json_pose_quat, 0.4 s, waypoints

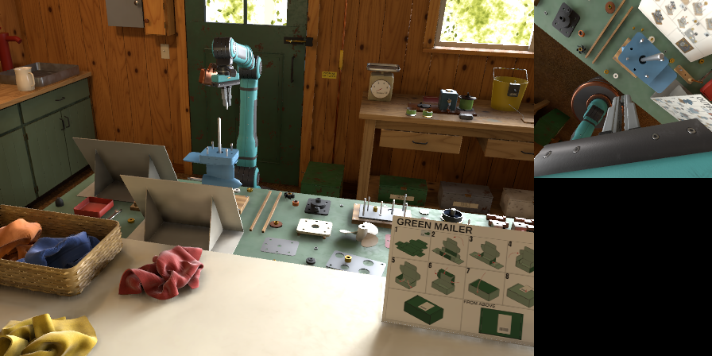R 500 39 431, 7 7 -100, 80 -60 1, 6. Base. Camera 2351 627 967, -89 -20 -41, -22 97 2
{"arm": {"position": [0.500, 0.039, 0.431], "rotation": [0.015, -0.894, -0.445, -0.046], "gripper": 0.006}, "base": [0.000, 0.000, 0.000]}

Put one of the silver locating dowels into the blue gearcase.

{"arm": {"position": [0.554, 0.036, 0.375], "rotation": [0.015, -0.938, -0.343, -0.041], "gripper": 0.000}}
